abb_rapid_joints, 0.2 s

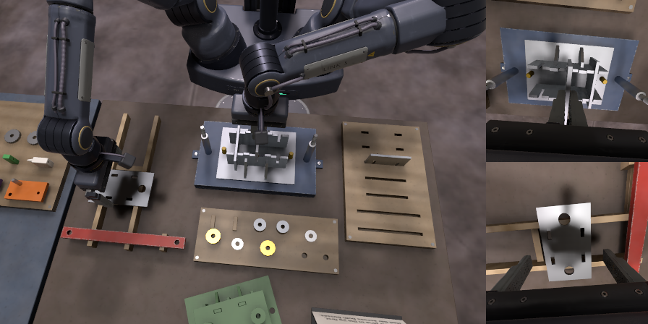R joints 7 34 -7 84 -18 59 -94, 517 -335 68, 0 0 -100, 100 0 0, 108. L joints 3 46 57 99 -51 79 72, 397 1 132, 0 0 -100, 0 -100 0, 6. Torso joints 484. Base. Camera 765 11 801, -40 -5 -91, -10 100 -2
T_ROB_R: MoveAbsJ [7.1,33.9,-6.6,83.9,-18.3,59.2,-93.7], vmax, fine, tool0;
T_ROB_R: g_MoveTo 108.0;
T_ROB_L: MoveAbsJ [3.0,45.8,57.3,99.3,-50.7,79.4,72.4], vmax, fine, tool0;
T_ROB_L: g_MoveTo 5.7;
Set_torso [483.7];
Set_base [0.0,0.0,0.0];

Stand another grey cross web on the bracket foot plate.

T_ROB_L: MoveAbsJ [2.9,46.9,55.5,101.4,-52.7,76.5,73.7], vmax, fine, tool0;
T_ROB_L: g_MoveTo 0.0;
Set_base [0.1,0.1,0.0];
